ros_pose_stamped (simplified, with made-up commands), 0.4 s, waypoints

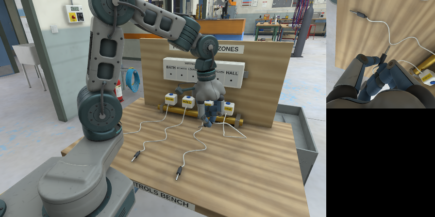R 456 -254 164, 1 -17 -99, 92 -39 8, 3, tips 0 -15 158, -23 0 96, 0 7 152, 16 0 128. Base. Camera -157 -320 516, 83 34 -45, 37 -93 -3
pose: {position: {x: 0.4556, y: -0.2538, z: 0.1643}, orientation: {x: 0.832, y: 0.548, z: -0.040, w: 0.073}}
gripper: {position: 0.0030}
thumb: {thumb_x: 0.0000, thumb_y: -0.0153, thumb_z: 0.1580}
index: {index_x: -0.0225, index_y: 0.0000, index_z: 0.0963}
middle: {middle_x: 0.0000, middle_y: 0.0067, middle_z: 0.1517}
ring: {ring_x: 0.0157, ring_y: 0.0000, ring_z: 0.1275}
base: {forward: 0.0000, left: 0.0000, turn_left: 0.000}

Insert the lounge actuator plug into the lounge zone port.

pose: {position: {x: 0.4912, y: -0.2076, z: 0.1943}, orientation: {x: 0.937, y: 0.320, z: 0.087, w: 0.105}}
gripper: {position: 0.0000}
thumb: {thumb_x: 0.0000, thumb_y: -0.0019, thumb_z: 0.1508}
index: {index_x: -0.0235, index_y: 0.0000, index_z: 0.0979}
middle: {middle_x: 0.0000, middle_y: -0.0130, middle_z: 0.1373}
ring: {ring_x: 0.0178, ring_y: 0.0000, ring_z: 0.1252}
base: {forward: 0.0002, left: 0.0000, turn_left: 0.000}
